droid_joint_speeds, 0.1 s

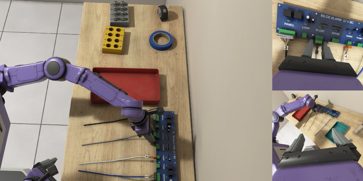R joints 151 73 79 103 105 94 -29, 432 -241 328, 47 64 -61, 74 -66 -13, 94. L joints 113 7 55 49 93 75 16, 723 93 22, 41 0 -91, 0 -100 0, 31. Torso joints 516. Camera 614 -845 1559, 2 60 -80, 100 2 4

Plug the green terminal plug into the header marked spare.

[0.00, 0.00, 0.00, 0.00, 0.00, 0.00, 0.00, 0.00, 0.00, 0.00, 0.00, 0.00, 0.00, 0.00, 0.00, 1.00, 0.000]
